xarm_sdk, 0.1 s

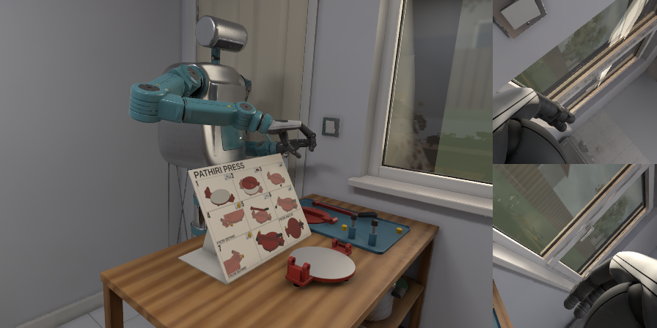R 491 -251 299, 53 22 -82, 76 31 57, 28, tips 15 26 125, 21 69 125, 4 69 125. L 389 75 273, 55 -82 17, -81 -57 -11, 96, tips 15 12 123, 21 -106 124, 4 -106 125. Base. Camera 729 -1270 466, -38 90 -21, 92 40 4
right.set_servo_cartesian([490.6, -250.9, 298.9, 145.3, 0.0, 112.4])
right.set_gripper_position(248)
right.move_thumb(15.2, 25.5, 124.5)
right.move_index(21.1, 68.5, 125.5)
right.move_middle(4.2, 68.6, 125.1)
left.set_servo_cartesian([388.6, 74.6, 272.9, -33.7, -78.1, 158.1])
left.set_gripper_position(850)
left.move_thumb(15.1, 11.9, 123.1)
left.move_index(21.2, -105.6, 124.3)
left.move_middle(4.1, -106.1, 125.3)
base.move(0.0, 0.0, 0.0)

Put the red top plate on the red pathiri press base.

right.set_servo_cartesian([490.5, -251.2, 298.9, 145.2, 0.0, 112.5])
right.set_gripper_position(247)
right.move_thumb(15.1, 25.3, 124.5)
left.set_servo_cartesian([388.6, 74.1, 272.9, -33.7, -78.1, 158.2])
base.move(-16.8, -20.6, 4.9)
